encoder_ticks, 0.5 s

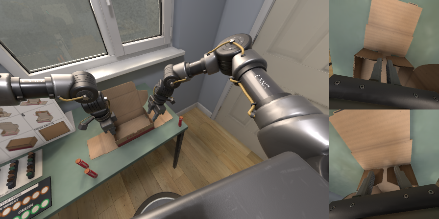R joints 98 21 -123 92 -37 11 62, 567 -92 842, 5 39 -92, -97 -19 -13, 49. L joints 101 15 -115 98 -66 7 97, 518 121 864, 1 -1 -100, 97 24 1, 13. Torso joints 693. Base. Camera 122 -27 1388, 64 -21 -74, -32 -95 0
3165,2291,654,3094,1626,2175,2748,49,3193,2216,742,3167,1295,2123,3148,13,693,0,0,2048

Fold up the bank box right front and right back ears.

3166,2238,665,3093,1625,2161,2797,86,3185,2217,736,3161,1297,2123,3142,15,688,0,0,2048
